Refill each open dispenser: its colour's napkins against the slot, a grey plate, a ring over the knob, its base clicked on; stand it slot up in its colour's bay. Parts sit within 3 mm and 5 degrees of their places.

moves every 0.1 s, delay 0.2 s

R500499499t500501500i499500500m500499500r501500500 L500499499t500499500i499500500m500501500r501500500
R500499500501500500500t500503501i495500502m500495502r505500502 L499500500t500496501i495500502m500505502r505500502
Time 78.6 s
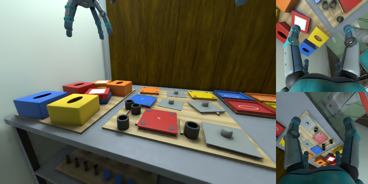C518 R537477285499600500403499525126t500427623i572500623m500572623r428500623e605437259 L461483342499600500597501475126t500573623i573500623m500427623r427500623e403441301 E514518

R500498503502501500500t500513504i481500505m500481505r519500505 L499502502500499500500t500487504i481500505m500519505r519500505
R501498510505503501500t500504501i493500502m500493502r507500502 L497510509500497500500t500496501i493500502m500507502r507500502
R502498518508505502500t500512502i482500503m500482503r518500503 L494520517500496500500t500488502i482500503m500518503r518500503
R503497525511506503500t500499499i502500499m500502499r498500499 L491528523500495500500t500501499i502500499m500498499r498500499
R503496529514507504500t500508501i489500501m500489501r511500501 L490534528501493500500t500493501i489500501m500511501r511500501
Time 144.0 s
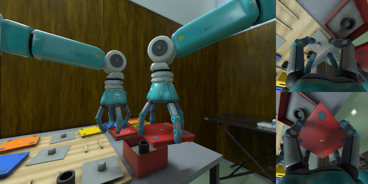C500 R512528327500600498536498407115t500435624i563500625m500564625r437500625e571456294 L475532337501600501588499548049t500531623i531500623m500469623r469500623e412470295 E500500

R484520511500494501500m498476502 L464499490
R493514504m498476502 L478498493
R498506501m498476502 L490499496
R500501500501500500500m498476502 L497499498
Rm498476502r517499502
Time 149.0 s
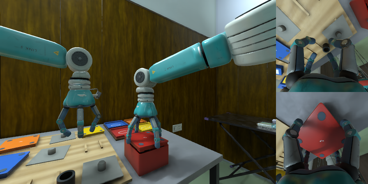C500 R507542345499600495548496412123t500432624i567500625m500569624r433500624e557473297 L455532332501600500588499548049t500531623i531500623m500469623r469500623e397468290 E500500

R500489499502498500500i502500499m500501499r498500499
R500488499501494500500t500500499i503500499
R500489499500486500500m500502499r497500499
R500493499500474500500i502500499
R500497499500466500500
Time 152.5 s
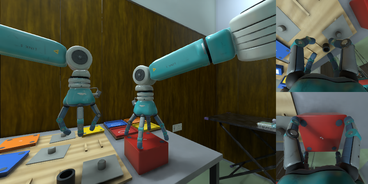C500 R507540346500600500593500463126t500426623i574500623m500574623r426500623e559471297 L455531332501600500588499548049t500531623i531500623m500469623r469500623e397468290 E500500

R500498499500539500500i499500500m500499500
R500498499500531500500r501500500
R500499499501521500500
R500499499501510500500
hold
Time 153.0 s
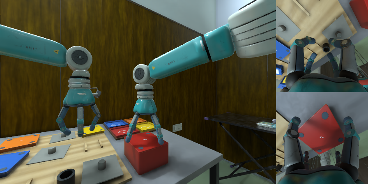C500 R507539346500600500556499417126t500427623i573500623m500573623r427500624e558470297 L455531332501600500588499548049t500531623i531500623m500469623r469500623e397468290 E500500

hold
R500501499499501500500
R500503499499502501500
R499506498500502501500
R500508498500502500500
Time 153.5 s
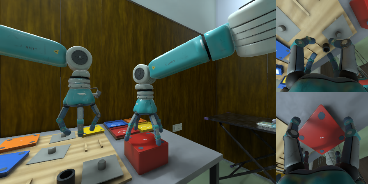C500 R507539346501600500547500412126t500427623i573500623m500573623r427500624e558470297 L455531332501600500588499548049t500531623i531500623m500469623r469500623e397468290 E500500

R500509499
R500509500
R500506499
R500503499
hold
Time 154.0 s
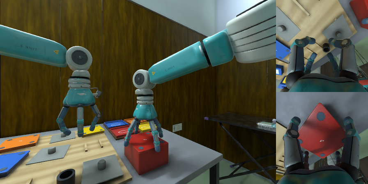C500 R506544345500600499545499411126t500427623i573500623m500573623r427500624e558473297 L455531332501600500588499548049t500531623i531500623m500469623r469500623e397468290 E500500

hold
Rt500505500i496500500m500495500r504500499
Rt500513500i488500500m500487500r512500499
Ri488500500
Rt500506500i496500500m500498500r503500500
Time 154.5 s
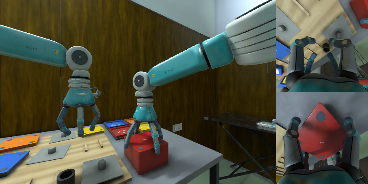C500 R506546345500600499545499411126t500428623i572500623m500572623r428500624e557474297 L455531332501600500588499548049t500531623i531500623m500469623r469500623e397468290 E500500

Rt500512504i482500504m500477504r519500504
Rt500529504i458500501m500453500r544500501
Rt500541499i441500491m500437490r560500491
Rt500541498
Rr558500490
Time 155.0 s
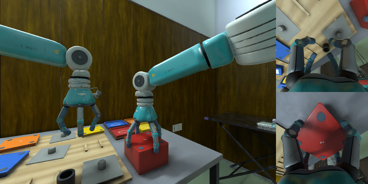C500 R506545345500600499545500411115t500436624i562500625m500565624r438500624e558474297 L455531332501600500588499548049t500531623i531500623m500469623r469500623e397468290 E500500

Ri442500490
hold
R500498499 L500498499t500505500i504500500m500496500r495500500
R500494499 L501493499500501499500t500513500i513500500m500487500r487500500
R500487499500500501500 L502485499500501497500t500521500i521500500m500479500r479500500
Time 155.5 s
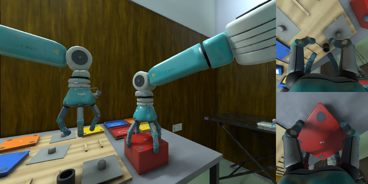C500 R506545345500600500545500411114t500437624i562500625m500564624r438500625e558474297 L455531332501600500588499548049t500531623i531500623m500469623r469500623e397468290 E500500

R501472499499500503500 L504474497500502493500t500525500i526500500m500474500r474500500
R501460499497500506500 L507466495500504489500t500527500i528500500m500472500r472500500
R500458499494500510500 L509467495501505486500t500522500i524500500m500477500r476500500
R501463500492500514500 L511474495501505484500i515500499m500485499
R502468500491500516500 L512478495501505483500t500505499
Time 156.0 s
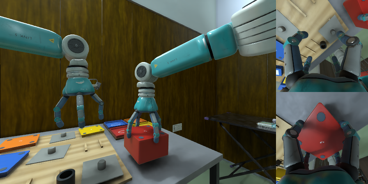C500 R507535345495600497545500411114t500437624i562500625m500564624r438500625e560469297 L457521331511599500589491544104t500559624i558500624m500442624r442500624e394465287 E500500

R502471500491500517500 L512479494502505482500e486502492
R501471500491500517500 L512478494502505482500
R501471499491500517500 L512479494502505483500
R502473497491501517500 L512480494503505483500
R503472495491503517500 L512479495503505482500
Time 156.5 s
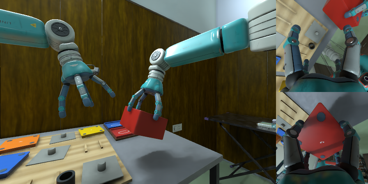C500 R506519346466592481545499411114t500437624i562500625m500564624r438500625e568468297 L464510329542591500585461535126t500572623i573500623m500428623r427500623e387467283 E500500

R504472491492505517500 L512479494503505482500
R504473487492506516500i443501490m500437489r558501490 L512479494504504483500
R506474485492507516500 L512479494504504483500
R506474483493509516500 L512480494504504482500
R506475482494509516500 L512480494504504482500
